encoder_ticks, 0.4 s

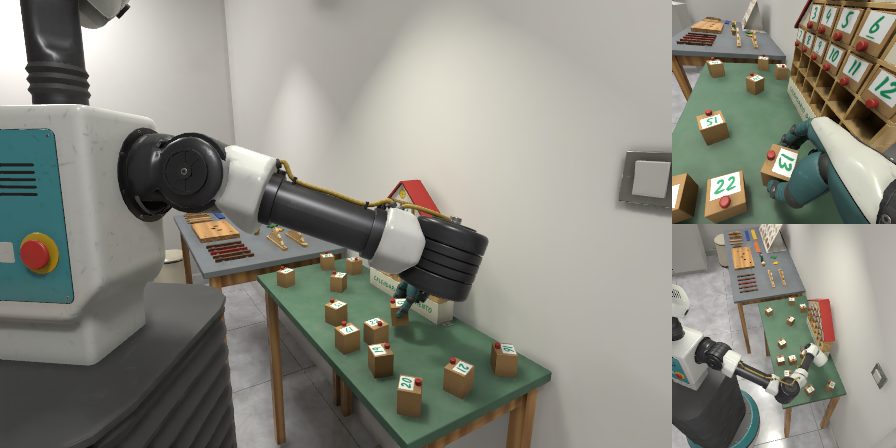R joints -7 72 90 109 -42 -14, 433 -469 71, 2 48 -88, 100 4 5, 40, tips 15 19 124, 23 74 125, 6 74 125, -10 41 61, -21 40 56. Torso joints 284. Base. Camera -440 -421 506, 96 12 -24, 12 -99 -2
1965,2864,3068,3291,1570,1887,40,15,19,124,23,74,125,6,74,125,-10,41,61,-21,40,56,284,0,0,2048

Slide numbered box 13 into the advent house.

2052,2847,3183,3084,1526,1833,26,16,35,121,23,65,124,6,66,123,-10,40,58,-21,40,53,284,0,0,2048
